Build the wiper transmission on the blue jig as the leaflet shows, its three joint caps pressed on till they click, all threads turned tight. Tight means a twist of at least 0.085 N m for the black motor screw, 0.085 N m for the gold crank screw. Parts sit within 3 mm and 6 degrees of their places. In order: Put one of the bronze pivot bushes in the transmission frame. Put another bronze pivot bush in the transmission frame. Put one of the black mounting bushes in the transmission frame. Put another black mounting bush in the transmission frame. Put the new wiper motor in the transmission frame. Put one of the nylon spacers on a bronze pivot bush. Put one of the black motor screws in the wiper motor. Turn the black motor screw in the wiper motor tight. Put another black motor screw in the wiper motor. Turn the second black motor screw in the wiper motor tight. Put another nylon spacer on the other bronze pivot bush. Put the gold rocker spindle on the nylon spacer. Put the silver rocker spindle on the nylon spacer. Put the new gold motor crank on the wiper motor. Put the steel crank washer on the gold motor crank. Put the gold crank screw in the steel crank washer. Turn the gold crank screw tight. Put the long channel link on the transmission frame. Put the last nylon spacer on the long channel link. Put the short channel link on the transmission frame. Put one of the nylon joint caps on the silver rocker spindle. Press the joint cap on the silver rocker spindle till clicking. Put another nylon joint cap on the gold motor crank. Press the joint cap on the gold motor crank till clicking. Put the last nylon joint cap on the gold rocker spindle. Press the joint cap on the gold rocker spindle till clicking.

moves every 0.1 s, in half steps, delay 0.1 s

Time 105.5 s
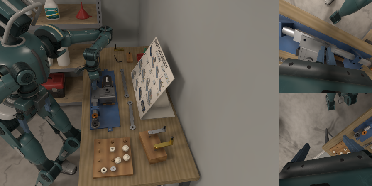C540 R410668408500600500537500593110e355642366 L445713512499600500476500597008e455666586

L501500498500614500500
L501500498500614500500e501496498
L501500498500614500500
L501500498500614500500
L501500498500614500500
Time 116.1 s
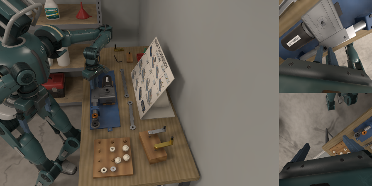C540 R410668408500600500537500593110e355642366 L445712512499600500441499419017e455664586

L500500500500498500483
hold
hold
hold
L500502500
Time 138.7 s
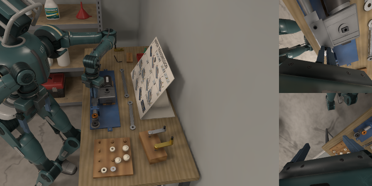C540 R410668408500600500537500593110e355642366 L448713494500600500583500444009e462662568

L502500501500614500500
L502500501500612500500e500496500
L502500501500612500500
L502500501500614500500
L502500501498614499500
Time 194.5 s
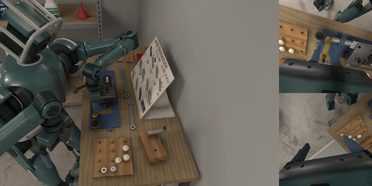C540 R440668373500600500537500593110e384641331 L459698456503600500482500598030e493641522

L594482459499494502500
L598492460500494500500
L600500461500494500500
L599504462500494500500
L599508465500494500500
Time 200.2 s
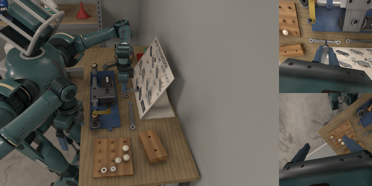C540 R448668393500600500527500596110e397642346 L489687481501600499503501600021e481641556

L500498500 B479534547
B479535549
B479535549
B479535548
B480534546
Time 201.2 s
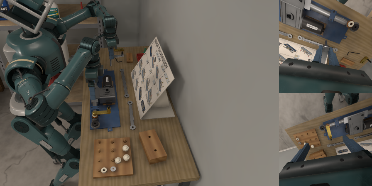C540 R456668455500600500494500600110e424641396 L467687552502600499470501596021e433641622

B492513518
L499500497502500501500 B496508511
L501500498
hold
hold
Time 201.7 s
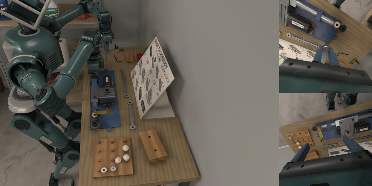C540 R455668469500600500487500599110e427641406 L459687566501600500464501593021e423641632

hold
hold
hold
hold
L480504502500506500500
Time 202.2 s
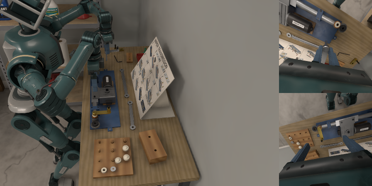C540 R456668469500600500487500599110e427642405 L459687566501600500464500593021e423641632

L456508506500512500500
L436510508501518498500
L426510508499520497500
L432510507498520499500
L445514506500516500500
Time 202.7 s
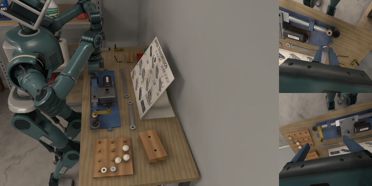C540 R456668469500600500487500599110e427642406 L445689567503600500477501597021e418642637

L467520503500512500500
L487524502
L497518501500502500500
hold
hold
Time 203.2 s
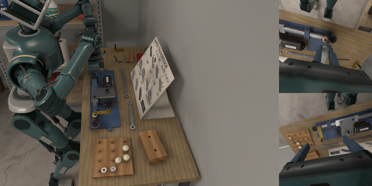C540 R456668469500600500487500599110e427642406 L438694568503600499485501599021e415645640

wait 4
L503498499
hold
L500500500
hold
hold
L500506500
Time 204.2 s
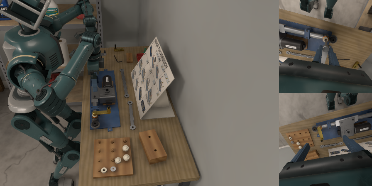C540 R456668469500600500487500599110e427642406 L439694568503600499485501599021e415645640

L499512497
L499514497
L500514500498502499500
L500508500
L500502500500500500500
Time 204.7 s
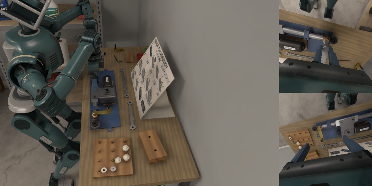C540 R456668469500600500487500599110e427641406 L439697568503600499485502599021e416647640

hold
hold
L499504502
L499512502
L500522500e499502502
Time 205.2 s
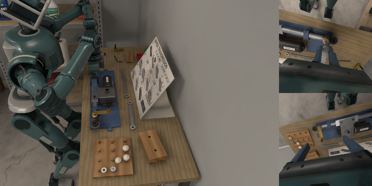C540 R456668469500600500487500599110e427642406 L439698568503600499485502599021e416647640

L500530500
L502534501
L502536501
L502534501
L502532501500498500510
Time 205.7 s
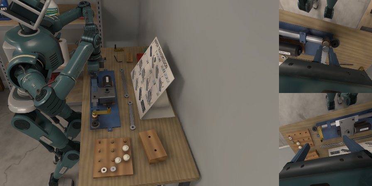C540 R455668469500600500487500599110e427641406 L438707568503600499485502599021e416650641

L502520501500498500509
hold
hold
hold
hold
R487498480 L500478500
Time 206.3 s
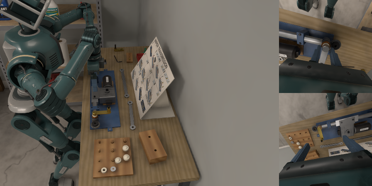C540 R456668469500600500487500599110e427642406 L439710568503600499484502599030e416652641

R469496459 L501456506500500500509
R456496442 L508454521
R452496437 L519468542502498501500
R459496444500500500500e436516467 L530482568501496503500
R470496460e445504475 L541494589
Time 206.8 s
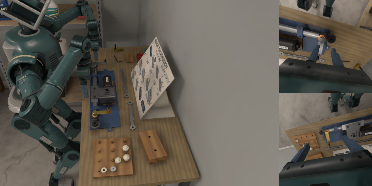C540 R446667456501600500487500599110e416646398 L441701574503600499484501599039e412649643

R484498481e471498489 L545502598500498500500
R496500495 L546506600502498501500
L548508601502496501500
L548508601
L547508602500498500500
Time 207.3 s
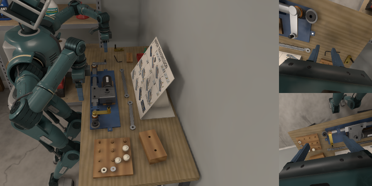C540 R443667452501600500487500599110e409646395 L454702602501600499481501598039e398653652

L546508600502498501500
L548508601502498501500e494496501
L548508601
L548510601501496498500
L547516598
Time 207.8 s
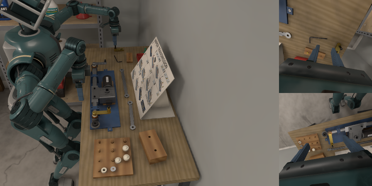C540 R443667452500600500487500599110e409647395 L466705630500600500479500598039e394654653

L546524590502496501500
L538532575
L525538546502498501500
L513538520
L506524506501498498500
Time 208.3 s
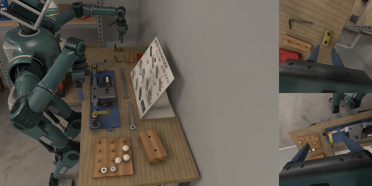C540 R443667452501600500487500599110e409647395 L475713649499600500476500597039e400656651

hold
hold
hold
hold
L499520497
L500542496
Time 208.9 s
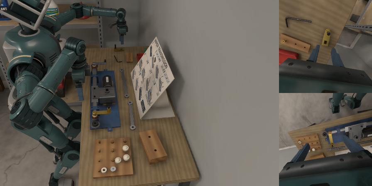C540 R443667452500600500487500599110e409647395 L475715650500600501475499597039e400657651

L499554497
L500552500e506508499
L500546500e504508498
L501538498
L500524500
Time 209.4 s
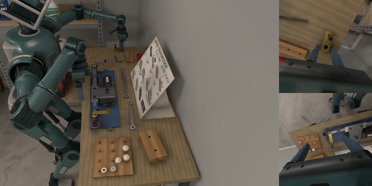C540 R443667452501600500487500599110e409646395 L475727649500600501475499597039e401661651

hold
L500500500
L500500500500500500461
hold
hold
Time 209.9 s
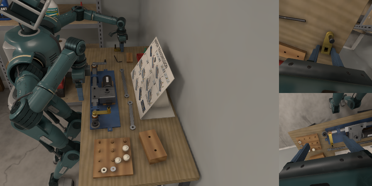C540 R443667452500600500487500599110e409647395 L475730649500600501475499597033e401662650

hold
hold
hold
L499478497
L500454493
L501436472
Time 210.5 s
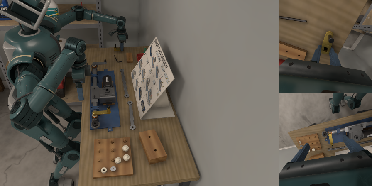C540 R443667452500600500487500599110e409647395 L475729649499600501475499597027e401661650

L501430446
L500436425501502503500
L499446410e518478490
L497456402e522478488
L497462399498502499500e522484488
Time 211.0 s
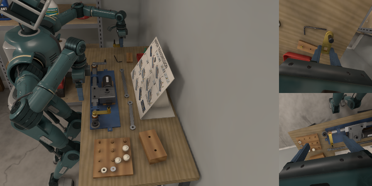C540 R443667452500600500487500599110e409647395 L475712633499600501476499597027e403656650

L497468399e529488483
L496474396e535484477
L494476395
L494478395499502502500
L494480395
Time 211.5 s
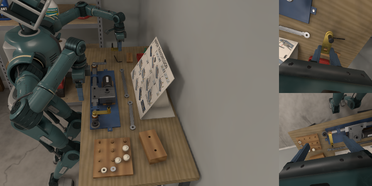C540 R443667452500600500487500599110e409647395 L475703602500600500477500597027e411652645

L493482394
L493484394
L493486394500502500500e548484450
L491488393e545480446
L490492395
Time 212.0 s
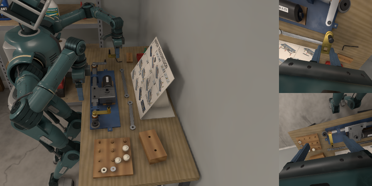C540 R443667452500600500487500599110e409647395 L473699573499600500478500598027e424649633

L488494394
L488494394498502499500
L488496394
L487498396
L487500396499502502500e532494419
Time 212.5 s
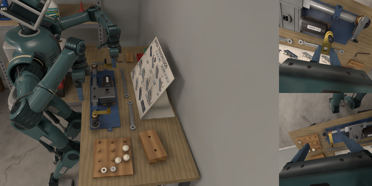C540 R443667452500600500487500599110e409647395 L470697544500600500479500598027e436646614

L486504394e527494415
L484508393498502499500e522496412
L485514396498504499500e517500409
L485520406e511510418
L486528421500502500500e507516429
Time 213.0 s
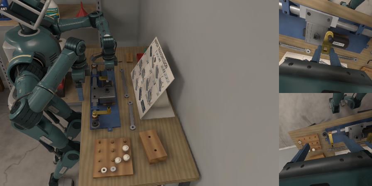C540 R443667452500600500487500599110e409646395 L466700515499600499482501598027e443645590

L491534450498502499500
L496534476498502499500
L499520494
hold
L500500500
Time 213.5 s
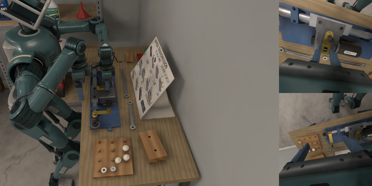C540 R443667452500600500487500599110e409646395 L464707506500600499483501598027e445649579

hold
hold
L500500500504502505500
L501500498507502507500
L502502497511502509500
L504504498511502512500
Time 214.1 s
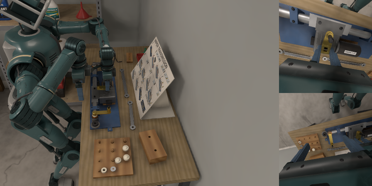C540 R443667452500600500487500599110e409646395 L464707506496600502484497599027e445650577

L504502498511502512500
L504502498509502508500
L501504498
L500506500
L500506500
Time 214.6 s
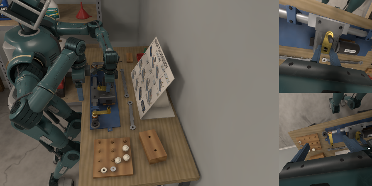C540 R443667452500600500487500599110e409646395 L465708505489599510486488598027e444651570

L500506500
L499504502
L495502504
L494500506
L492502505
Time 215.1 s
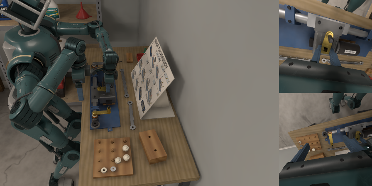C540 R443667452501600500487500599110e409646395 L465709505489599510486489598027e444651570

L492502505
L492502505
L493502503498500499500
L493502503497500498500
L495504504493500493500
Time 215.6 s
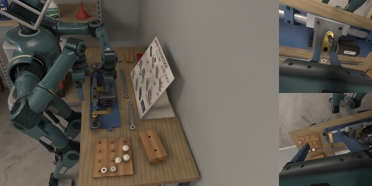C540 R444667452500600500487500599110e409646395 L464709506491599508485491598027e444651573

L495504504489500491500
L496504502491500492500
L497504501493500493500
L500502500
L501500498
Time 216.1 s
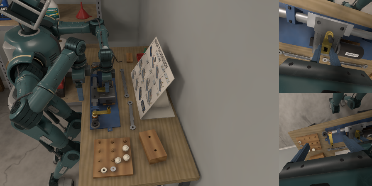C540 R443667452500600500487500599110e409646395 L464710506500600499484501599027e445652579

hold
hold
hold
L501502498
L501506498500500500510
L501506498500500500509
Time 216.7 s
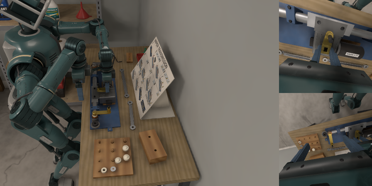C540 R443667452501600500487500599110e409646395 L464711506499600500484500599027e445652579

hold
hold
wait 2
R511514483500506500460 L499476502e498480503
R522528462500514500460 L497452508
R533540443500522500460 L492448528
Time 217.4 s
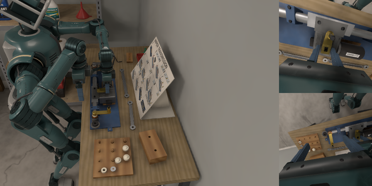C540 R444668451500600500489500599109e408647394 L464709506499600500484500599036e445651578

R543548430500528500460 L484458552
R548550424500530500460 L476472580
R550548420498530499460 L469484599500500500500
R551548418498530499461 L468496608e476492607
R552546417498530499500 L470502609
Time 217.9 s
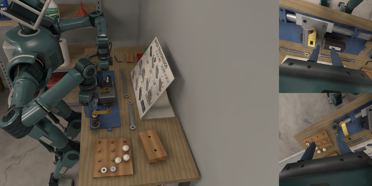C540 R456680432500600501514499599063e400655391 L459699522500600499484501599036e443646596

R551546414498530499500 L468504608
R553546415499532497500 L468506608
R552548417499532497500 L470508609
R551552418498530499500 L472510610
R548558424498530499500 L473510608e426508588
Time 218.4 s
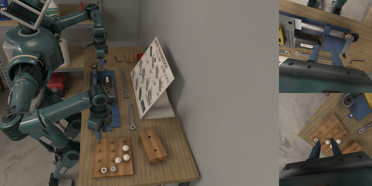C540 R470693410500600501542499591033e399657391 L451700551500600499484501599036e431647624

R546564430498532499500 L473510608
R538570443498530499500 L473512608502502501500
R527574460499528497500 L474514606
R515564479499520497500 L475512600
R507548493498512499500 L478510592500500500500
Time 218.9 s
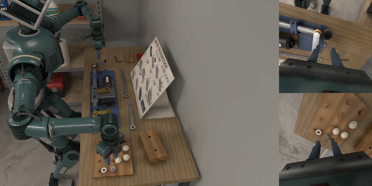C540 R480711393500600500565500576033e405657393 L443703581500600500485500599036e407651647

R503526499 L482510574
L487508551
L494504525
L499500506
hold
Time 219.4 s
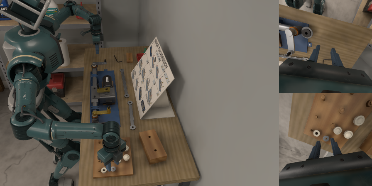C540 R481718392500600500569500572033e406658393 L439705598500600499485501599036e390655655

hold
R501514503 L500500500
R502528504501500498500
R502530504
R499522502
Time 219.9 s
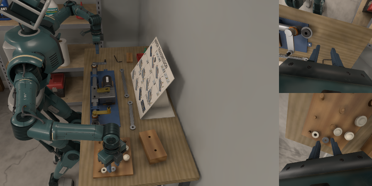C540 R481721392501600500569499572033e406658393 L439705598500600500485500599036e390655655

R500514500
hold
R500500500 L500500500500502500500
R500500500500500500466
R500500500
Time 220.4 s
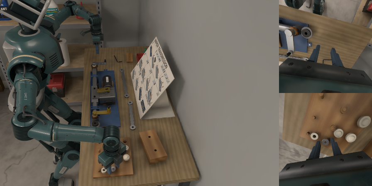C540 R481724392501600500569499572033e406659393 L439705598500600500486500599036e390655655

hold
hold
hold
hold
R500480500
R499458502500498500500
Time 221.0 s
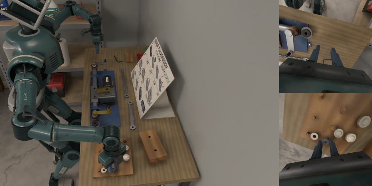C540 R481724392501600500569499572023e406659393 L439705598500600500486500599036e390655655

R499438513500492500500
R496428528500484500500
R492428554500480500500
R487434577501478503500
R486446590501478503500
